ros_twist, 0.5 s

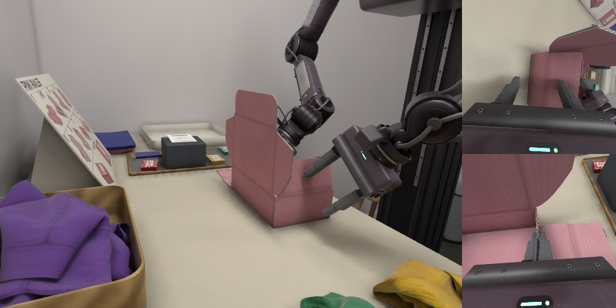R 442 -89 39, 77 -3 -64, -5 -100 -1, 2. L 428 162 86, 35 -59 -72, -2 -78 63, 68. Base. Camera 788 549 290, -40 -87 -27, -91 41 4

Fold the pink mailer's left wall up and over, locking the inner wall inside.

right_twist: {linear: {x: 0.000, y: 0.000, z: 0.000}, angular: {x: 0.00, y: 0.00, z: 0.00}}
right_gripper: {position: 0.000}
left_twist: {linear: {x: 0.013, y: -0.086, z: -0.033}, angular: {x: 0.10, y: -0.16, z: 0.10}}
left_gripper: {position: 0.044}
cmd_vel: {linear: {x: 0.000, y: 0.000}, angular: {z: 0.000}}
